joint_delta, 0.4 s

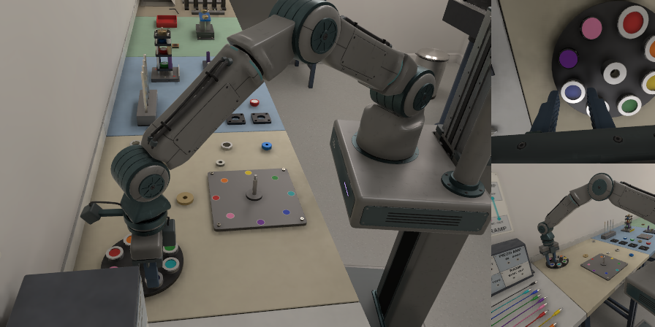R joints -36 56 2 69 -2 55 29, 568 394 890, 0 0 -100, 17 -99 0, 34. Torso joints 555. Base. Camera 415 880 1490, 0 -81 -58, -100 -3 5

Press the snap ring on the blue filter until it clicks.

R500508500499500493500484
